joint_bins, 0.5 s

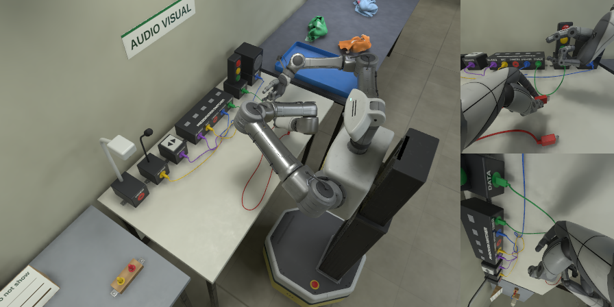R joints 36 87 -41 103 -49 54 -64, 563 -271 160, 30 95 -8, -3 -7 -100, 22, tips 14 24 134, 16 78 135, 7 47 80, -11 44 71. L joints 106 4 -86 109 -136 94 -20, 435 -233 70, 29 -49 -82, -94 -32 -13, 0, tips 19 -50 133, 16 -71 135, 7 -48 68, -11 -46 60. Torso joints 554. Base. Camera 51 802 1206, 34 -51 -79, -83 -56 0

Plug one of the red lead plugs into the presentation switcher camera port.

128 128 128 128 128 128 128 54 128 128 128 128 128 128 128 128 128 128 128 128 107 165 149 86 205 91 58 0 128 128 128 128 128 128 128 128 128 128 128 128 128 128 128 128
